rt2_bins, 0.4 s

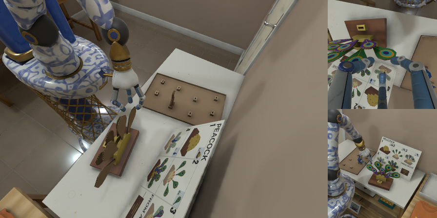R 438 -24 183, 22 -27 -94, 36 92 -18, 44, tips 0 -30 146, 26 15 147, -26 15 147. Base. Camera 682 -246 669, -22 47 -85, 87 48 4

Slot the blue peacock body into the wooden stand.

0 159 183 147 154 92 130 176 128 128 128 128 128 128 128 128 128 128 128 128
